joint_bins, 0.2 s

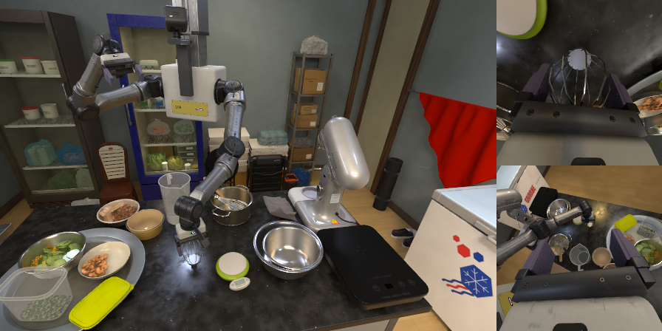R joints 77 25 -35 117 -104 87 28, 479 -39 1439, 43 73 -53, 82 -56 -10, 94. L joints 57 17 -56 36 -127 77 56, 669 269 889, 0 0 -100, 67 -74 0, 86. Torso joints 475. Base. Camera 1266 606 1569, -87 -20 -45, -24 97 4

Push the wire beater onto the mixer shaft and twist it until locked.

128 128 128 128 128 128 128 255 128 132 128 138 129 134 132 207 128 128 128 128
